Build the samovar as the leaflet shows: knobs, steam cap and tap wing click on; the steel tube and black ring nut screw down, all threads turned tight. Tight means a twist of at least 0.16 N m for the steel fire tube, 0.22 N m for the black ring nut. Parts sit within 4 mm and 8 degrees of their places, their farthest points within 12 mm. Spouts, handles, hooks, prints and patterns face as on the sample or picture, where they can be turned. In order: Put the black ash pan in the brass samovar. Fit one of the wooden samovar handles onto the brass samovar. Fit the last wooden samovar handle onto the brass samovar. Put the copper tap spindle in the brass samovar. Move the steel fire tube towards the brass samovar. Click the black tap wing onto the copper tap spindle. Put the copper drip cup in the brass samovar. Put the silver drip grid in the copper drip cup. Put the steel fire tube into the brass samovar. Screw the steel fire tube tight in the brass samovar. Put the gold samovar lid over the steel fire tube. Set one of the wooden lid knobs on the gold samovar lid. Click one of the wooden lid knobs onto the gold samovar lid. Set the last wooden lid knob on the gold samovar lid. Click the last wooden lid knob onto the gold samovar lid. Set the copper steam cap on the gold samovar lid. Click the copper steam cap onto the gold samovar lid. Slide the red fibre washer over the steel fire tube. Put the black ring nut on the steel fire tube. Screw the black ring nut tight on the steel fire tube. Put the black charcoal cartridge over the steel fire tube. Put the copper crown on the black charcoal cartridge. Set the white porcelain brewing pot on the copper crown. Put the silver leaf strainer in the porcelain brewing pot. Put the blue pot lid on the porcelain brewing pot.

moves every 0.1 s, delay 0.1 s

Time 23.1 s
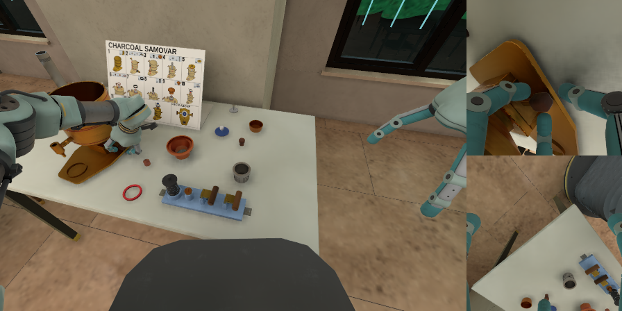C547 R577565304500600500400500490142t500418647i571541647m429541647e635527271 L399636384448583521577556470036t500526646i523487646m478487646e404554315

L508490495
L512487494
L515484493500499500500
L518482492501498499500t500504500i503498501m496498501
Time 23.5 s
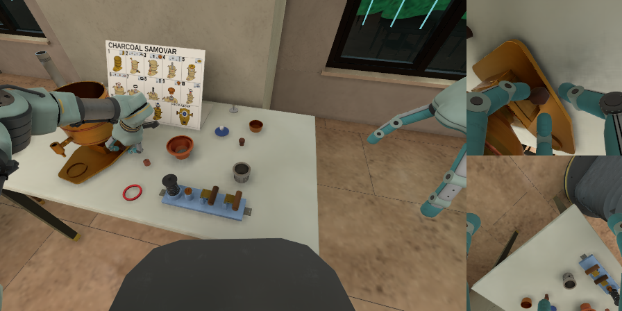C547 R577565304500600500400500490142t500418647i571541647m429541647e635527271 L402633383448583521577556471036t500526647i523487646m478487646e404552315

L520480490503495497500
L522477489504491495500i503498500m497498500
L524476488506487493500
L526476488507484492500
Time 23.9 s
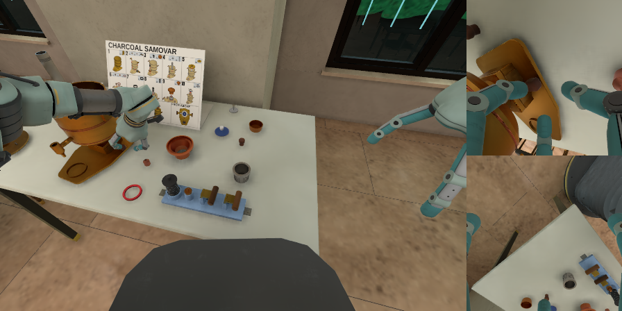C547 R577565304500600500400500490142t500418647i571541647m429541647e635527271 L410626380449584520581554479043t500530647i526485647m475485647e404546314

L528477486508482491500
L528478485508481491500
L529479484507481491500
L529481484507481491500
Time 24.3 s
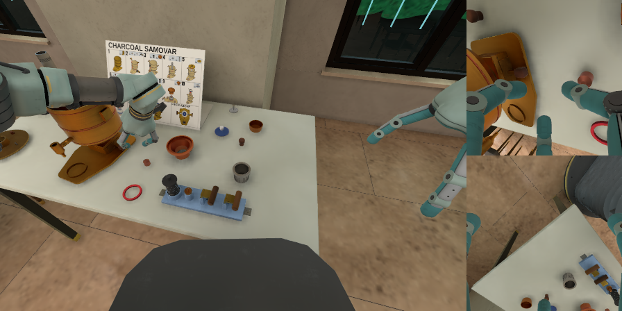C547 R577565304500600500400500490142t500418647i571541647m429541647e635527271 L421618375454587518589546503044t500530647i526485646m474485646e404541314

L530483483507481491500
L530485482507481491500
L531487482506481491500
L531489481506481491500
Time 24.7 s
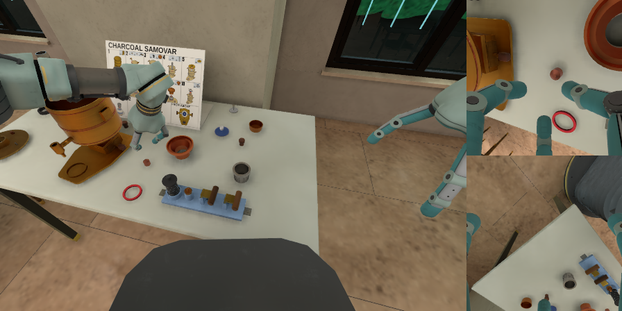C547 R577565304500600500400500490142t500418647i571541647m429541647e635527271 L432612369460590516590534528044t500530647i526485646m474485646e405538314

L532491481505480491500
L531492480505480491500
L532493480505480492500
L531495479504480492500
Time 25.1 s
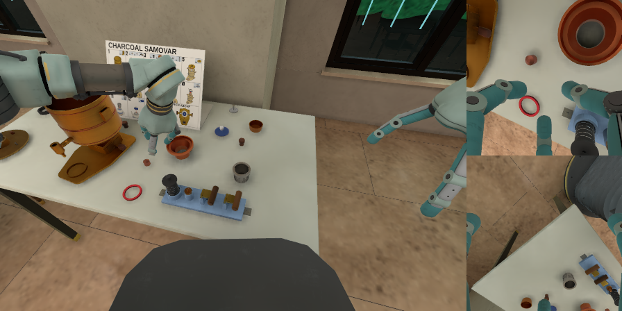C547 R577565304500600500400500490142t500418647i571541647m429541647e635527271 L444609362467594513583522552044t500530647i526485646m474485646e407538315

L532496479504480492500
L531498479504480492500
L531498479504479492500
L531499479503479492500
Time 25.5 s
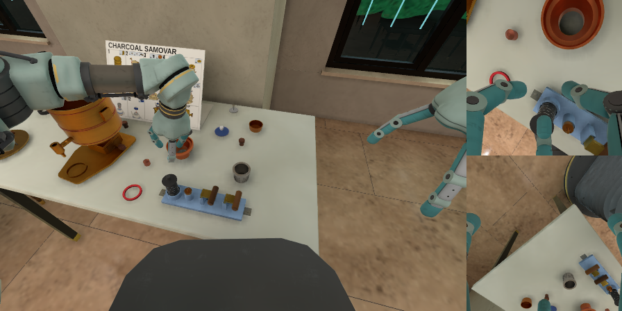C547 R577565304500600500400500490142t500418647i571541647m429541647e635527271 L455608356473596511570512570044t500530647i526485646m474485646e409540316

L531500479502479492500
L531500479502479493500
L531501478502479493500e514520507
L531501478502479493500e513519506
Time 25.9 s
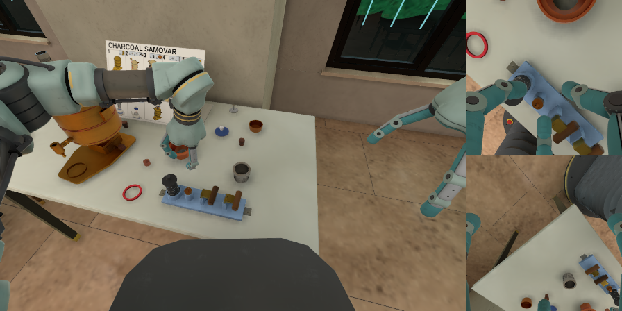C547 R577565304500600500400500490142t500418647i571541647m429541647e635527271 L468608347480598508547503588044t500530647i526485646m474485646e413544318

L531502478502479493500e514520506
L531503479501479493500
L531503479501479493500
L530504478500479494500
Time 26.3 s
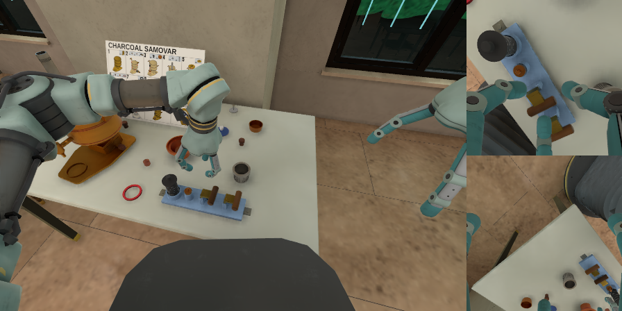C547 R577565304500600500400500490142t500418647i571541647m429541647e635527271 L480610340487599505522498597044t500530647i526485646m474485646e418551321

L530504478500479494500
L530505479500478494500
L530507479499479494500
L528509480499480494500
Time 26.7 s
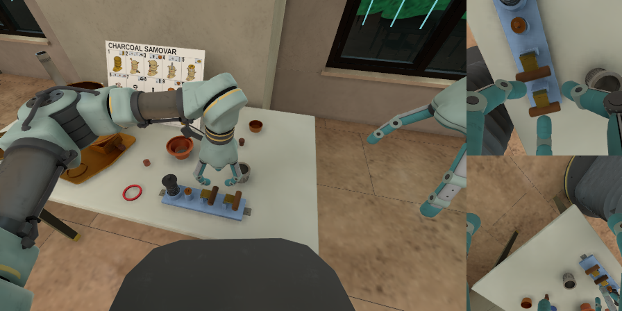C547 R577565304500600500400500490142t500418647i571541647m429541647e635527271 L491612332493600503495497600044t500530647i526485646m474485646e425558322

L523511483499483495500
L517512487499486496500
L510510492499491497500
L505508495500495498500
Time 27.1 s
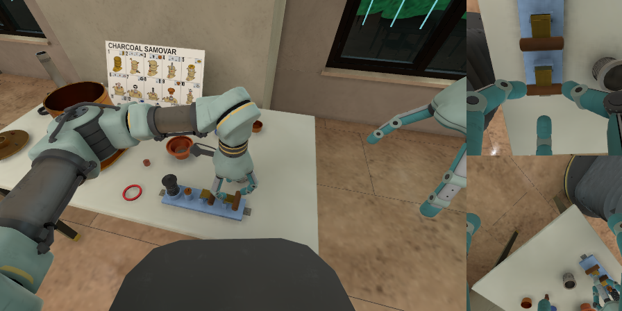C547 R576565304500600500400500490142t500418647i571541647m429541647e634527271 L500616327498600500474499597044t500530647i526485646m474485646e431566323

hold
hold
L499499499
hold
hold
L499499499
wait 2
L498499499
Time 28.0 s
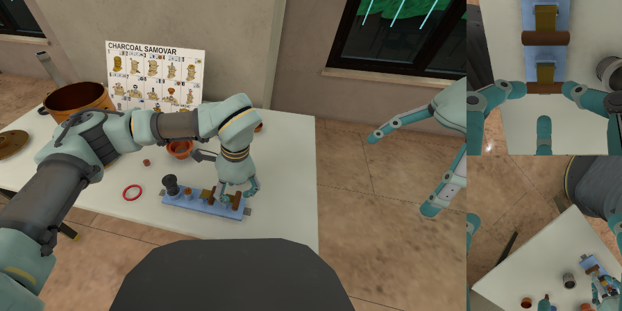C547 R576565304500600500400500490142t500418647i571541647m429541647e635527271 L501618326500600501472499596044t500530647i526485646m474485646e432569322

hold
hold
hold
L500503499
L500507499
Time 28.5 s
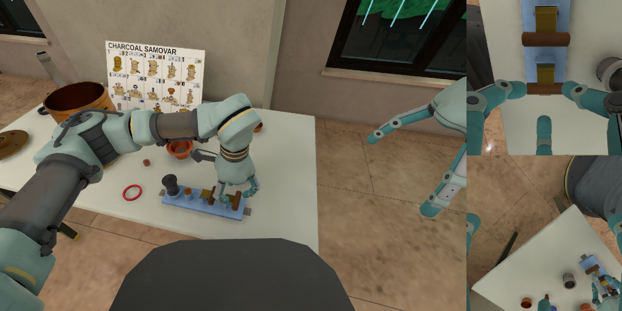C547 R576565304500600500400500490142t500418647i571541647m429541647e635527271 L501618326500600500472499596044t500530647i526485646m474485646e432569322

L500514500
L500519500
L500521500499500500500
L499518499
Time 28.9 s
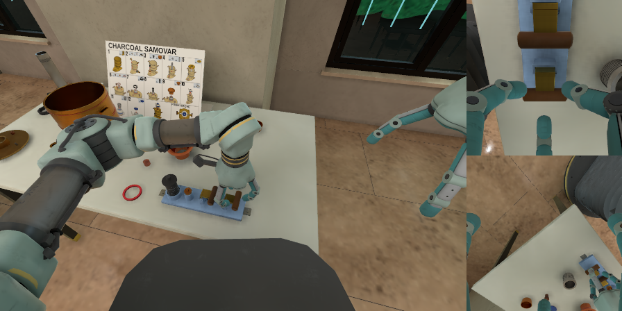C547 R576565304500600500400500490142t500418647i571541647m429541647e635527271 L501624326499600500472500596044t500530647i526485646m474485646e432572322

L499513499
L499508499
hold
hold
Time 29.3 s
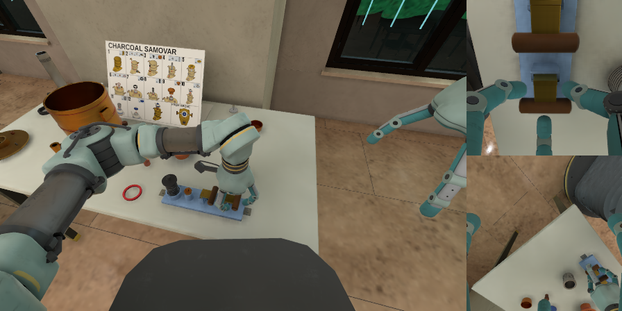C547 R576565304500600500400500490142t500418647i571541647m429541647e635527271 L501629326499600499472500596044t500530647i526485646m474485646e432576321

hold
Lt500494499i496502500m504502500
hold
Lt500495500i496502500m504502500
Lt500496500i496503500m504502500
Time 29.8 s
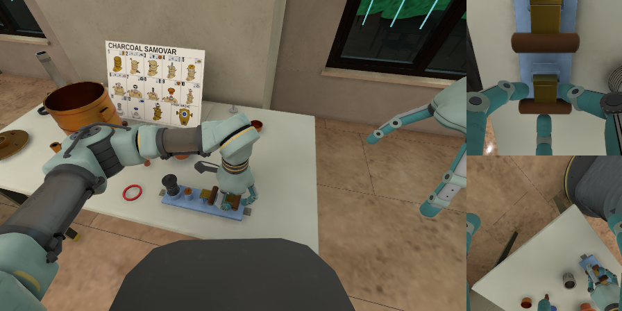C547 R576565304500600500400500490142t500418647i571541647m429541647e635527271 L501629326499600499472500596036t500525646i523486646m477487646e432576321

Lt500496500i496503500m504502500
Lt500495500i496503500m504502500
Lt500495500i496502500m504503500
Lt500501500i496502500m499500500
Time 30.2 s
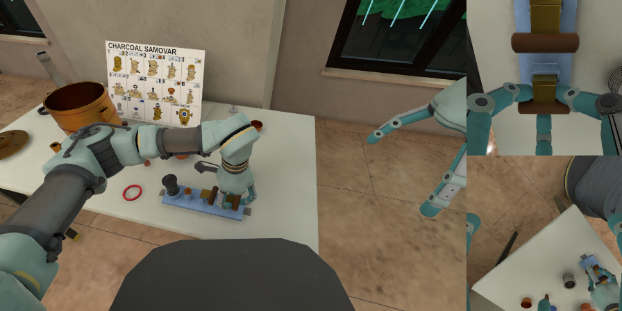C547 R576565304500600500400500490142t500418647i571541647m429541647e635527271 L501629326499600499472500596029t500522647i519489647m481488647e432576321

L499499499t500493497i491505496m509506496
Lt500484492i482511489m519511489
Lt500483492i482511489m520511489
Lt500485493m517510490
Lm517510491
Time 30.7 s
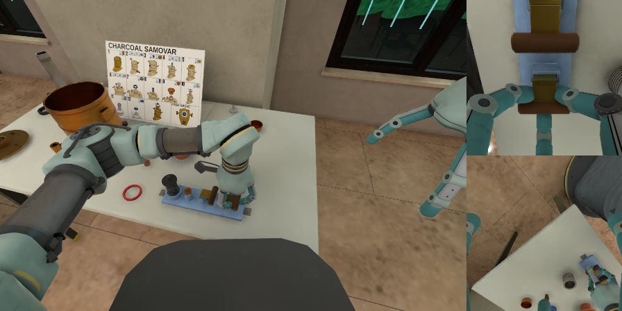C547 R576565304500600500400500490142t500418647i571541647m429541647e634527271 L501629326499600499472500596024t500520646i517490646m483490646e432576321

Li484511490
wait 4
L499498499
L499495499
L499491499
L499485499
L499481499
